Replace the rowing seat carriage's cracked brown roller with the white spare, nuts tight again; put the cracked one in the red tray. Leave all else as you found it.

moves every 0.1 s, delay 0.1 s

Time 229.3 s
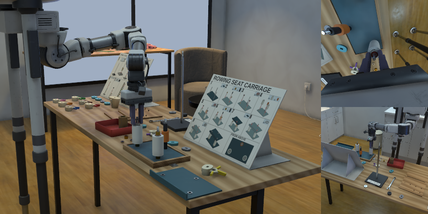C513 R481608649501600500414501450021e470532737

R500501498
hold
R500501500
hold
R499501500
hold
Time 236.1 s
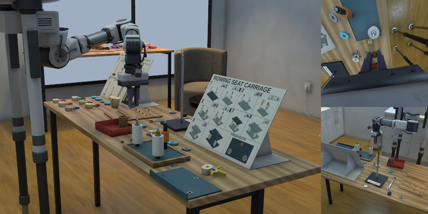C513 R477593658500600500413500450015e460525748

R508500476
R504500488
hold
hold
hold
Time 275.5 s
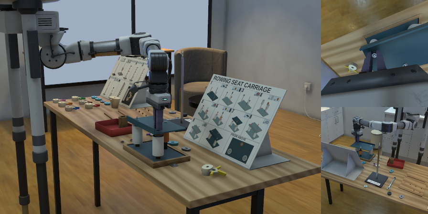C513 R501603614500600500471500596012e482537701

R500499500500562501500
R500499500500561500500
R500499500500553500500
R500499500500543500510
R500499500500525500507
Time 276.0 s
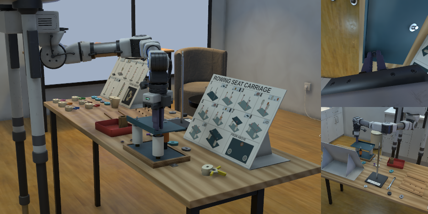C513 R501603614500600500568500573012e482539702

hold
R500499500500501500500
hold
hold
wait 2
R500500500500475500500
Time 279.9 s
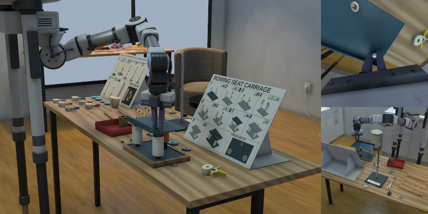C513 R501603614500600500593500464012e479521698

R499500500500561501500
R499500500500562501500
R499500500500562501500
R499500500499563501500
R499499500499563501500
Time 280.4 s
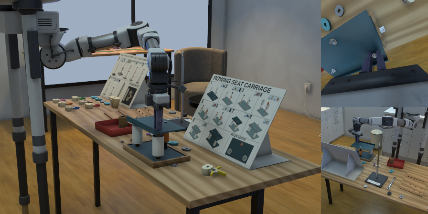C513 R501603614500600500519500402012e480527699

R499499500500563501500
R499499500500562501500
R499499500500562501500
R500499500499563501500
R500499500499563501500
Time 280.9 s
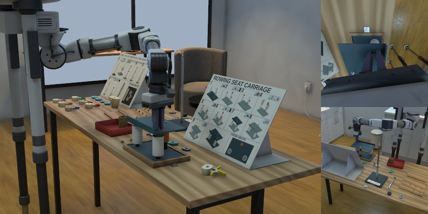C513 R501603614500600500413500450012e481533701

R500499500500562501500
R500499500500562501500
R500499500500562501500
R500499500499562501500
R500499500499562501500
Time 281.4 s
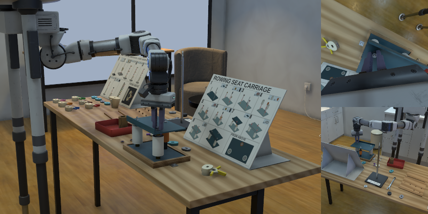C513 R501603614500600500412500547012e482536701

R500499500500562500500
R500499500500562500500
R500499500500562501500
R500499500500562501500
R500499500499560500500
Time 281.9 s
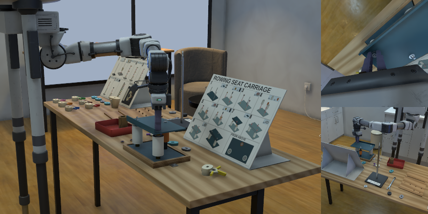C513 R501603614500600500516500599012e482539701

R500499499499553500500
R500499499500543500510
R500499499500525500507
R500499499500509500500
hold
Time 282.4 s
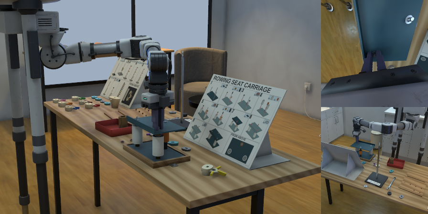C513 R501603614500600500577500563012e482540702

R500500500
hold
hold
hold
hold
R500500500500475500500
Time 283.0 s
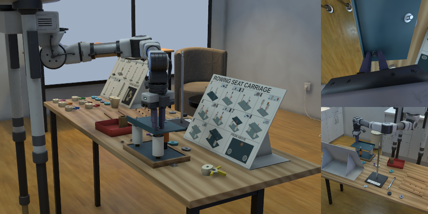C513 R501603614500600500578500563019e482540702

R500500500500450500500
R500500500500439500500
R500500500500438499500
R500500501501438499500e500499500
R500500500501438500500
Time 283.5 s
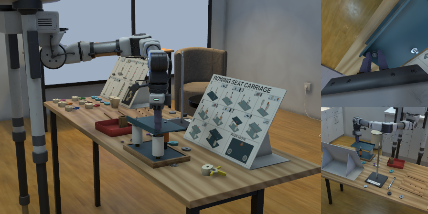C513 R501603614500600500499500600019e482538702

R500500500500438500500
R500500500500438499500
R500500501500438499500
R500500500500438499500
R500500500500438500500
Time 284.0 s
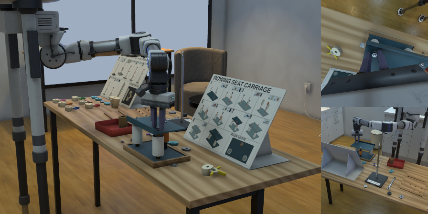C513 R501603614500600500409500542019e482536701

R500500500500439500500
R500500500501439499500
R500500500501438499500
R500500500500438499500
R500500500500438499500
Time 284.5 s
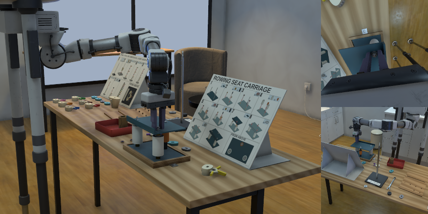C513 R501603614500600500423500436019e481533701

R500500500500438499500
R500500500500438500500
R500500501500438500500
R500500500501438499500
R499500500501438499500
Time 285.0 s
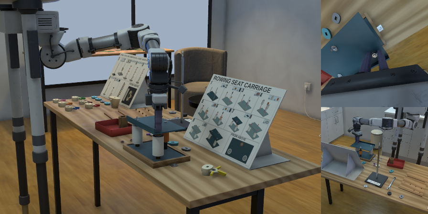C513 R501603614500600500524500403019e481529700

R500500500500440499500
R500500500500447500500
R500500500500457500489
R500500500500475500500
hold
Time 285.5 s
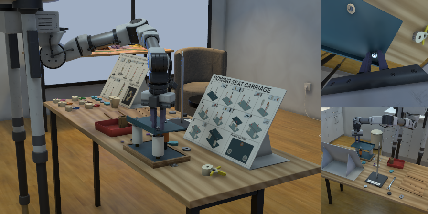C513 R501603614500600500592500461019e479524699

R500500500
hold
hold
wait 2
R500500500500525500500
R500500500500550501500
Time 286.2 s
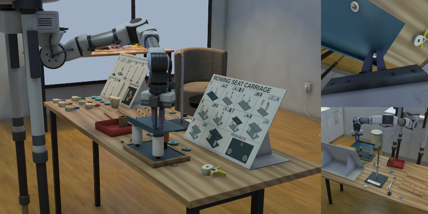C513 R501603614500600500588500452012e480524699

R499500500500561501500
R499500500500561501500
R499500500499561501500
R499500500499562501500
R499500500499562501500
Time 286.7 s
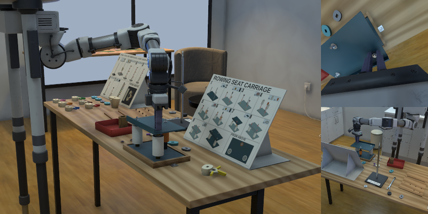C513 R501603614500600500507500400012e480528700

R499500500500562501500
R499500500500562501500
R499500500500562501500
R500500500499562501500
R500500500499562501500
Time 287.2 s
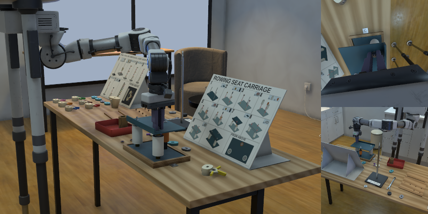C513 R501603614500600500413501451012e481533701

R500500500500562501500
R500500500500562501500
R500500500500562501500
R500500500500562501500
R500500500500561501500
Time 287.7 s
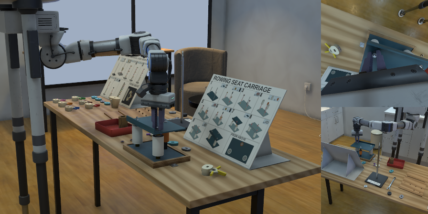C513 R501603614500600500418500557012e482536701

R500500500500561501500
R500500500499562501500
R500500500499562501500
R500499500500562501500
R500499499500561500500
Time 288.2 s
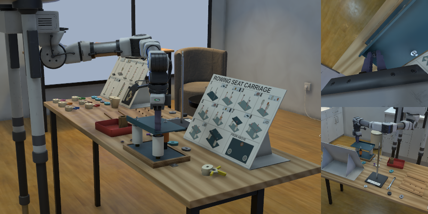C513 R501603614500600500516500599012e482539702

R500499499500553500500
R500499499499543500510
R500499499500525500508
R500499499500509500500
hold
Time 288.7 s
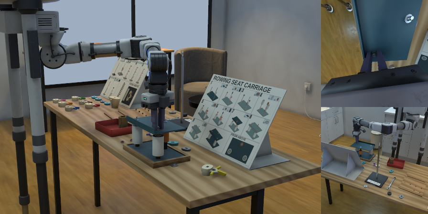C513 R501603614500600500578500563022e482540702

hold
hold
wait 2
R500500500500475500500
R500500500500450500500
R500500500500439499500
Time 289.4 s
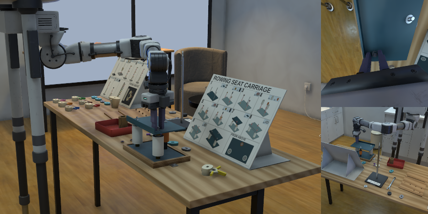C513 R501603614500600500569500572020e482540702

R500501500500439499500
R500501501500438500500e500499500
R500500501500438500500
R500500500501438500500
R500500500501438499500
